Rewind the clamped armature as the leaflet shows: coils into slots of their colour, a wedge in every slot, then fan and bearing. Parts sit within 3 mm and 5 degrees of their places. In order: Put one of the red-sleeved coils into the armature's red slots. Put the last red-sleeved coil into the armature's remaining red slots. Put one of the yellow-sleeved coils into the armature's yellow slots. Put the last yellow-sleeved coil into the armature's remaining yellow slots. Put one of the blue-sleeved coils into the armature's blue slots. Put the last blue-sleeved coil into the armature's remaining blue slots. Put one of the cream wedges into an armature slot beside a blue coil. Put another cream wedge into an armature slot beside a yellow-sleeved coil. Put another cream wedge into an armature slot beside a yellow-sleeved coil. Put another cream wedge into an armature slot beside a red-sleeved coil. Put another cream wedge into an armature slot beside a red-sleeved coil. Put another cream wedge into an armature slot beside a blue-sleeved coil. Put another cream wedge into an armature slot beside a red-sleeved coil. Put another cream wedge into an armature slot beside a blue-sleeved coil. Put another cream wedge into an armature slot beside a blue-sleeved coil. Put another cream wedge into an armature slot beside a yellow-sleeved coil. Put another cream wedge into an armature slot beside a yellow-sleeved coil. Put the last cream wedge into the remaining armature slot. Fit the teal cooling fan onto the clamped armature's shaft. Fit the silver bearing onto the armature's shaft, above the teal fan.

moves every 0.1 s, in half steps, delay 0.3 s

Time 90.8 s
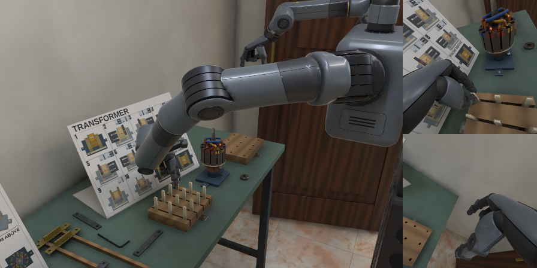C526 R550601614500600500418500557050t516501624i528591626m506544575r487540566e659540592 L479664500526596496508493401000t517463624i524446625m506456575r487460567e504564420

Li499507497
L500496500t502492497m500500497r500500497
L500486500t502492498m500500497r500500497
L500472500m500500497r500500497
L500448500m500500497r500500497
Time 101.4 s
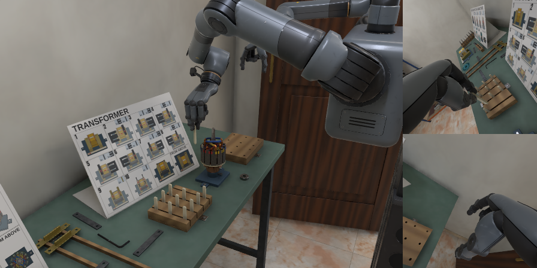C526 R551601614500600500418500557050t516501624i528591626m506544575r487540566e659541592 L495620509498599483555515582000t516461623i524447625m506455564r486458556e516530464

L516500558501574502500
L516506558503574501500
L515510556502572499500
L513522548502564499500
L509534537502550499500
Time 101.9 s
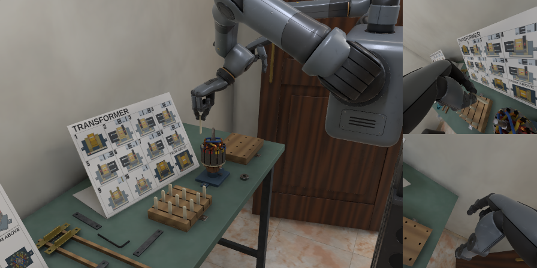C526 R551601614500600500418500557050t516501624i528591626m506544575r487540566e659540592 L499619526488598488595515526000t516461623i524447625m506455564r486458556e522522468

L504536520502528499500
L500532506t503492497m500500499
L500518500
L500506500500500500500
hold
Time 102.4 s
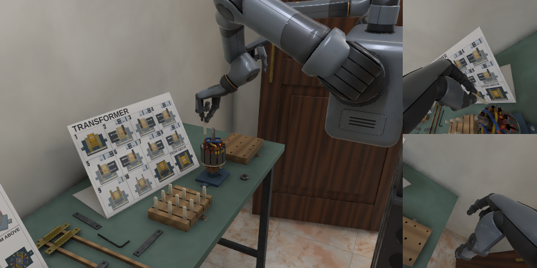C526 R550601614500600500418500557050t516501624i528591626m506544575r487540566e659540592 L501626536484599494597515482000t516461623i524447625m506455564r486458556e522523468

hold
L499500498
L501502497502498506500
L503504497503498510500
L503506497
L504510499501500502500
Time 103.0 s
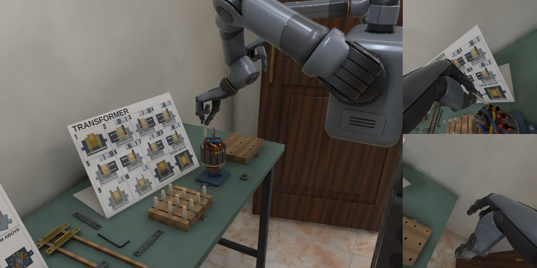C526 R550601614500600500418500557050t516501624i528591626m506544575r487540566e659540592 L501628536484599494597515482000t516461623i524447625m506455563r486458556e521524469

L502512499
L499512498
L499512498
L500510500
L500510500
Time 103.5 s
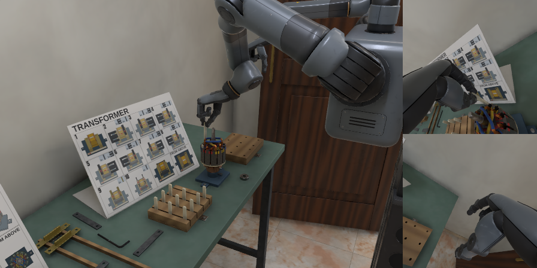C526 R551601614500600500418500557050t516501624i528591626m506544575r487540566e659540592 L502630536480598496597519483000t516461623i524447625m506455563r486458556e522525471

L500510500
L500512500
L500512500
L500512500
L500510500
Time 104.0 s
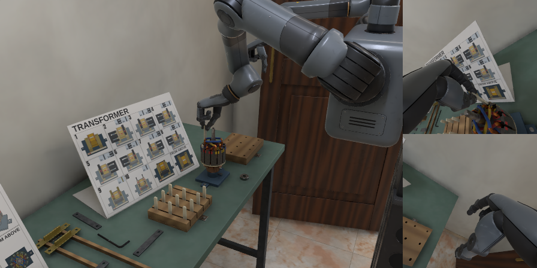C526 R550601614500600500418500557050t516501624i528591626m506544575r487540566e659540592 L502633536480598496597519483000t516461623i524447625m506455563r486458556e522527472

L501510497
L501510497
L500512500
L500512500
L500508500
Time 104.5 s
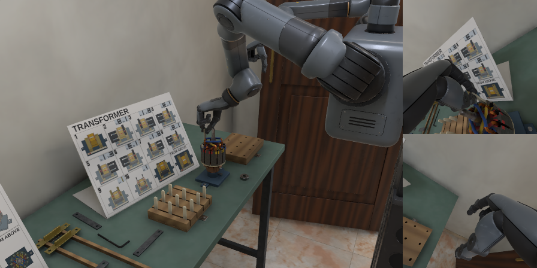C526 R550601614500600500418500557050t516501624i528591626m506544575r487540566e659540592 L502636536480598496597519483000t516461623i524447625m506455563r486458556e522529474

hold
Lt503492498i499509496
hold
Lt503493499i499508497
Lt501497499i499503499
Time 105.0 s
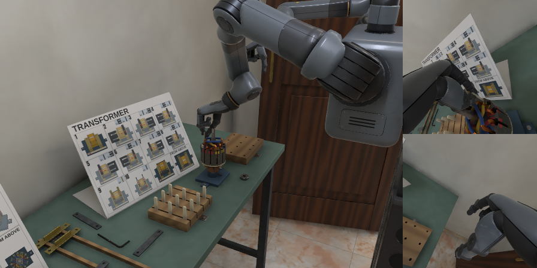C526 R550601614500600500418500557050t516501624i528591626m506544575r487540566e659540592 L502638536480598496597519483000t517461623i524447625m506455563r486458556e522531475

L500498500t500500499i500499500
Lt500501499
Lt500502500i500499500
L499486498t500502500i500498500
L499470498t500504500i500496500
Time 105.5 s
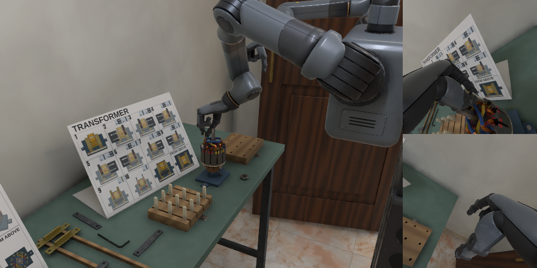C526 R550601614500600500418500557050t516501624i528591626m506544575r487540566e659540592 L502638536480598496597519483000t517462624i524446625m506455563r486458556e522531474

L501448489500488500500t500509500i501490500m500501505r500501505
L501430477500472500500t500509500i501490500m500500506r500502506
L500442458499452498500m500500506r500502507e508470487
L501470441499434498500m500500506r500501505
L500490433499424498500m500500505r500500504
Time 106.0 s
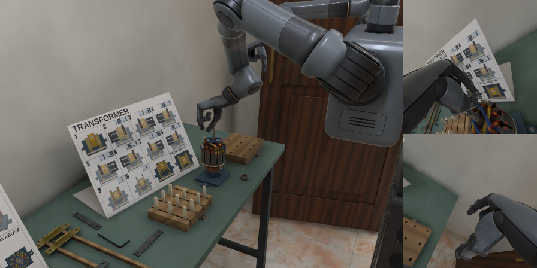C526 R550601614500600500418500557050t516501624i528591626m506544575r487540566e659540592 L502632535480598495597519486003t516468623i525441625m506456564r487458557e522527472

L499498429499420496500m500500504
L499502429499418496500
L498502427499418498500r500500501
L500506427499418498500
L500512427501420497500
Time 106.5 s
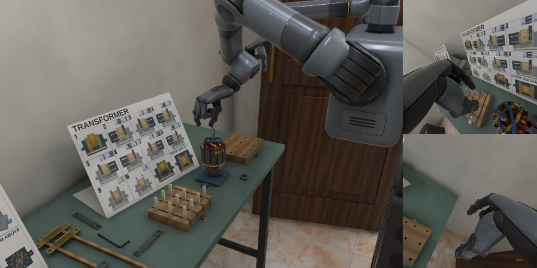C526 R551601614500600500418500557050t516501624i528591626m506544575r487540566e659540592 L502623519487598486588518544013t516474623i525434625m506456574r487460566e521525469

L499526429501422497500
L497540430499424498500
L497564438499432498500e472550469
L500588452500446500500e478558482
L501596470500468500500
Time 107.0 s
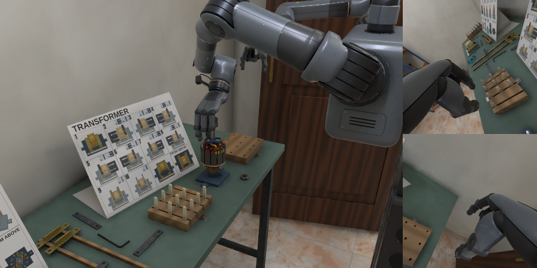C526 R551601614500600500418500557050t516501624i528591626m506544575r487540566e659540592 L503626499501599483533515593013t516474623i525434625m506456575r487460567e514532461

L501592489500486500500
L501570497
L502544499
L500522500
hold
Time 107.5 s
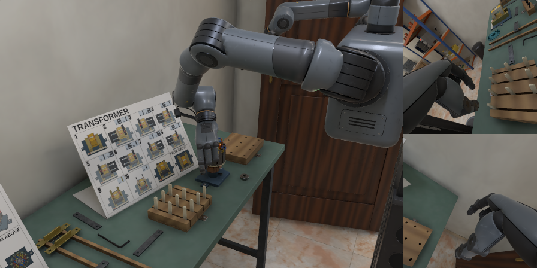C526 R550601614500600500418500557050t516501624i528591626m506544575r487540566e659541592 L503648489508598485493516598013t516474623i525434625m506456575r487460567e508548458

hold
hold
L500512500502500499500t500497501i499505500
L500524500t500496501i499506500
L499532498t500495500i499506500
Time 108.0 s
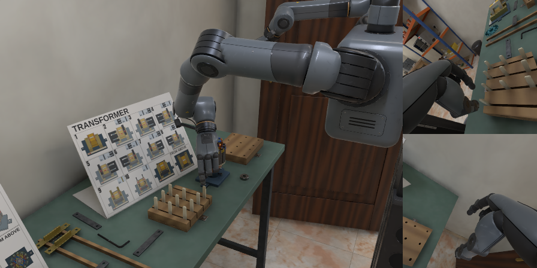C526 R550601614500600500418500557050t516501624i528591626m506544575r487540566e659541592 L503655488508599485493516598013t516474623i525434625m506456575r487460567e508553459

L499534498t500494500i499506500
L500526500t500494500i499506500
L501516502t500495500i499507500
Lt500494499i499507499
Lt500494500
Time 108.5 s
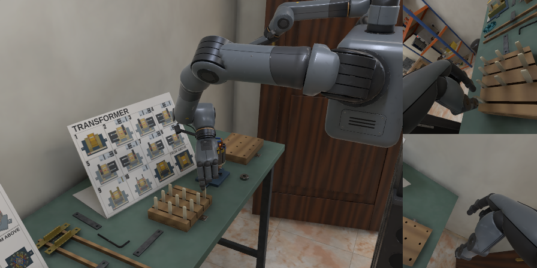C526 R550601614500600500418500557050t516501624i528591626m506544575r487540566e659541592 L503661488509599486493515599004t516469624i525441625m506456575r487460567e508558460

Lt501499499
Lt501495498i499506498m500500499r500500499
Lt501492497i499510496m500500497r500500497
hold
L500498500t502492498m500500497r500500497
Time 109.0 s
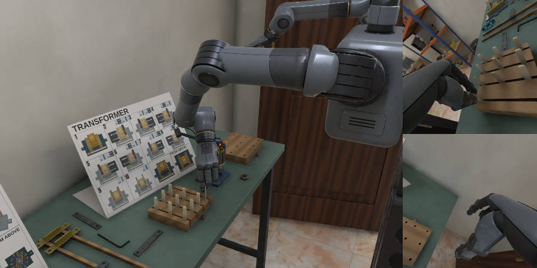C526 R550601614500600500418500557050t516501624i528591626m506544575r487540566e659541592 L503663489508599486493515599000t516463624i524447625m506456575r487460567e509559461

L499488498m500500497r500500497
L499474498m500500497r500500497
L500450500
L502428499m500500497r500500497
L500408500500502500500e501432483
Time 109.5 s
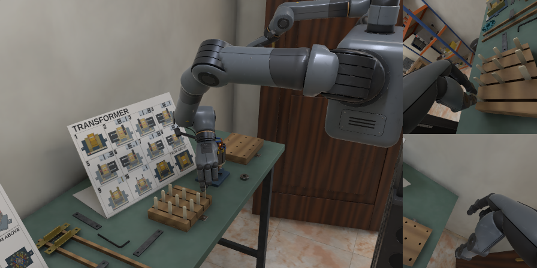C526 R550601614500600500418500557050t516501624i528591626m506544575r487540566e659541592 L503662488508599486493515599000t516463623i524449625m506456570r487460563e508558460

L501394502500506500500
L501388510500516500500m500500497r500499498
L502392520498526501500
L504404532498540501500
L504420541497554499500i499508497m500499499r500499499
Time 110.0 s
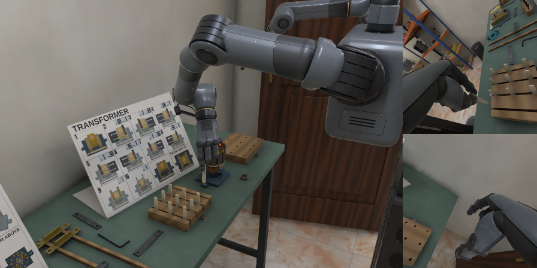C526 R550601614500600500418500557050t516501624i528591626m506544575r487540566e659540592 L503638489508599486496514599000t516463624i524449625m506456566r487460559e509538454

L504440547497564499500
L503458551498568501500e531458524
L503472551501568502500e528464523
L505482551500568500500e523470514
L505490551500570500500
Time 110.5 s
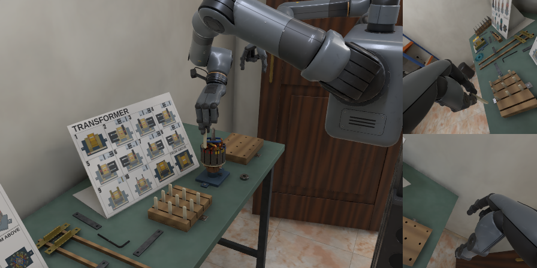C526 R550601614500600500418500557050t516501624i528591626m506544575r487540566e659540592 L503617498502599484536515592000t516463623i524448625m506455564r487458557e514526456

L503496551501572502500
L503498551503572501500
L505500551500570500500
L505500551500570500500
L503500551502570499500
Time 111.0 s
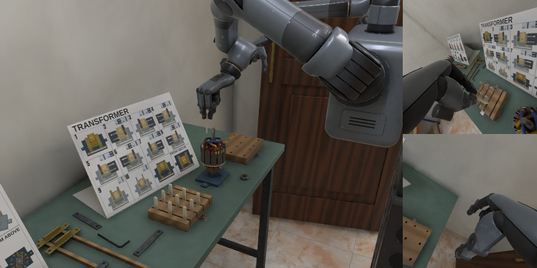C526 R550601614500600500418500557050t516501624i528591626m506544575r487540566e659541592 L504612513491599486586515549000t516463623i524448625m506455564r487458557e520518460

L501500550502570499500
L503506549502570499500e495494478
L503518549502570499500
L502530546502566499500
L501550535502550499500
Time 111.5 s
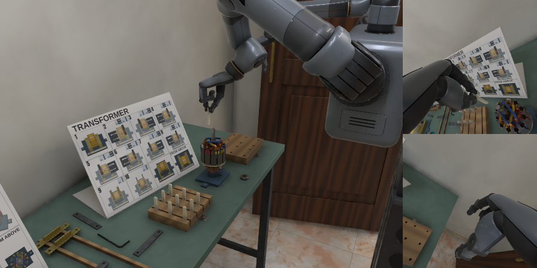C526 R550601614500600500418500557050t516501624i528591626m506544575r487540566e659541592 L505612527484599493598514485000t516463623i524448625m506455564r487458557e521516456

L499564523502534499500
L499556511502516499500
L499536503
L500516500502500499500
L501506497
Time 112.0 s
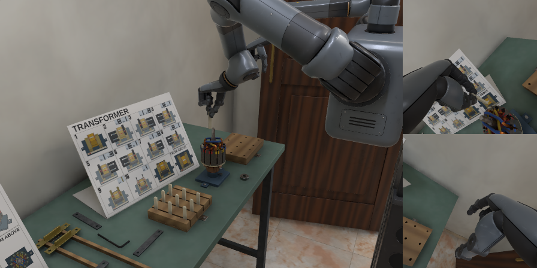C526 R550601614500600500418500557050t516501624i528591626m506544575r487540566e659540592 L505624539483599502575514436000t516463623i524448625m506455564r487458557e517522457

hold
hold
hold
L500502500500496500500
L502504499498494501500
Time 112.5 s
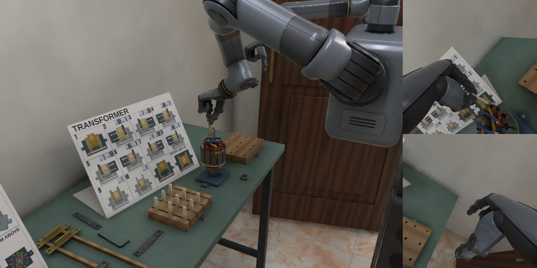C526 R550601614500600500418500557050t516501624i528591626m506544575r487540566e659540592 L505628539484599503575514436000t516463623i524448625m506455564r487458557e516524457

L502506499
L500508500
L499512498
L499512498
L500512500
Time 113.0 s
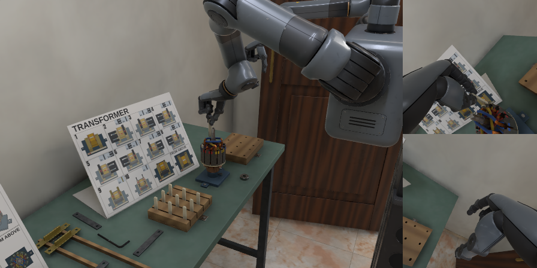C526 R551601614500600500418500557050t516501624i528591626m506544575r487540566e659540592 L505629539483599502577514437000t516463623i524448625m506455564r487458557e516524459

L500510500
L500510500
L500510500
L500512500
L500512500t503492497r500499500
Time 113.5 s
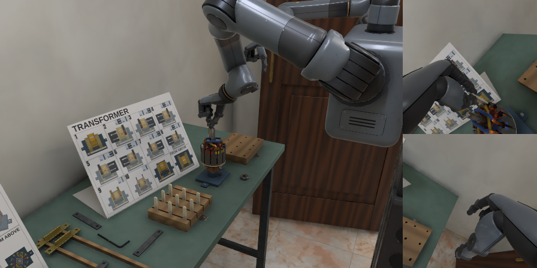C526 R550601614500600500418500557050t516501624i528591626m506544575r487540566e659540592 L505632539483599502577514437000t516463623i524448625m506455564r487458557e516526460

L500510500
L500510500
L502510499
L502510499
L499512498
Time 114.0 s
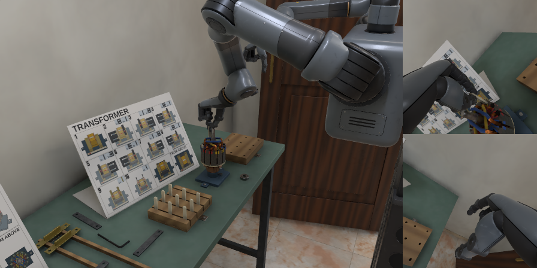C526 R550601614500600500418500557050t516501624i528591626m506544575r487540566e659540592 L505635539483599502577514437000t516463623i524448625m506455564r486457556e515528461

L499512498
L500510500
L500510500
L500510500
hold
